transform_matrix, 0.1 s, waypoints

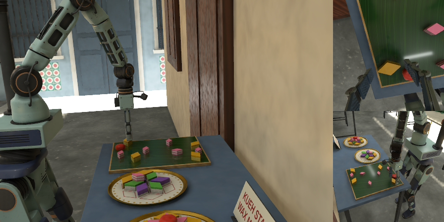R 366 221 62, 0 0 -100, 10 -100 0, 82. Base. Camera 489 -1303 524, 3 97 -24, 100 -5 -5
matrix: 0.995 0.099 -0.004 0.366 0.099 -0.995 -0.003 0.221 -0.004 0.003 -1.000 0.062; gripper: 0.082
base: 0.000 0.000 0.000

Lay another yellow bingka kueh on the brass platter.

matrix: 0.995 0.099 -0.002 0.366 0.099 -0.995 -0.003 0.221 -0.002 0.003 -1.000 0.040
